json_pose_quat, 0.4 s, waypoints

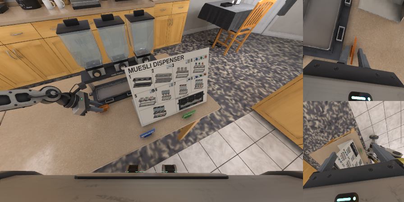R 460 -420 1201, 0 0 -100, -98 -21 0, 110. L 404 279 823, 24 -52 -82, -91 -43 0, 27. Base. Head 0 54. Camera 113 0 1292, 58 0 -81, 0 -100 0
{"right": {"position": [0.460, -0.420, 1.201], "rotation": [0.001, 0.779, -0.627, 0.000], "gripper": 0.110}, "left": {"position": [0.404, 0.279, 0.823], "rotation": [0.163, 0.805, -0.511, 0.254], "gripper": 0.027}, "base": [0.000, 0.000, 0.000], "head": [0.000, 0.950]}

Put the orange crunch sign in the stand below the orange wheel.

{"right": {"position": [0.460, -0.420, 1.202]}, "left": {"position": [0.404, 0.279, 0.822], "rotation": [0.162, 0.805, -0.511, 0.254], "gripper": 0.000}}
